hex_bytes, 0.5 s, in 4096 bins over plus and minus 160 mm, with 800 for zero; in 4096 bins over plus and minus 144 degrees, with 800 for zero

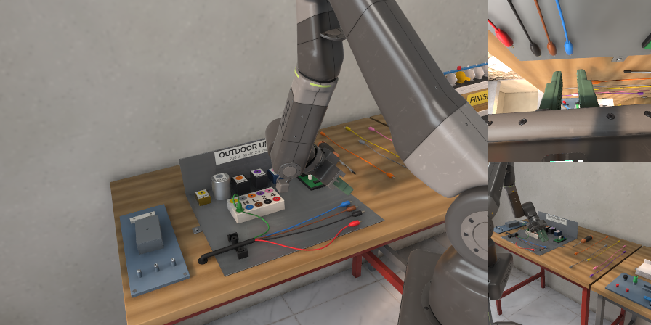R 199 493 779, 65 73 22, -36 4 93, 19. Base. Camera 1333, -4 46 89, 100 10 0

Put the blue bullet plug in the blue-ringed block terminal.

8427FA8407E57EC802D4A800800800
